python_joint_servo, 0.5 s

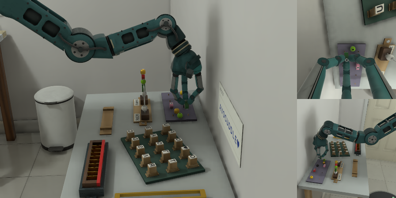R joints -13 42 63 -25 -74 -141, 649 87 64, 0 0 -100, -90 43 0, 7, tips 0 -13 152, 12 7 152, -8 5 151. Torso joints 631. Base. Camera 595 -1143 601, -5 92 -40, 100 4 -3
arm.servo_j([-0.228, 0.741, 1.107, -0.431, -1.289, -2.466])
arm.gripper.move(0.007)
arm.move_thumb(0.000, -0.013, 0.152)
arm.move_index(0.012, 0.007, 0.152)
arm.move_middle(-0.008, 0.005, 0.151)
torso.move(0.631)
base.move(0.000, 0.000, 0.000)

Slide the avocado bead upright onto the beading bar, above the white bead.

arm.servo_j([-0.259, 0.628, 1.649, -0.442, -1.699, -2.619])
arm.gripper.move(0.000)
arm.move_thumb(0.000, -0.005, 0.148)
arm.move_index(0.004, 0.000, 0.148)
arm.move_middle(-0.004, 0.001, 0.149)
